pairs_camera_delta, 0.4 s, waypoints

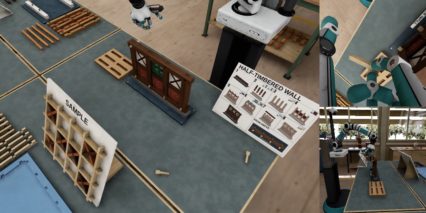R -76 -420 1122, 14 32 94, -85 52 -5, 69, tips 0 -94 145, 11 -5 144, -13 -16 94, -9 10 145, -103 -34 136. Base. Camera 1007, -1 -59 -81

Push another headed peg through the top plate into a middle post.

position x=-2 y=+3 z=+0 rotation rx=+0.2 ry=+0.2 rz=-0.1 grip=-15 thumb thumb_x=+0 thumb_y=+0 thumb_z=+0 index index_x=-9 index_y=+5 index_z=-6 middle middle_x=+0 middle_y=+0 middle_z=+0 ring ring_x=+8 ring_y=-7 ring_z=-6 little little_x=+0 little_y=+0 little_z=+0 | base forward=+2 left=+0 turn_left=+0.0
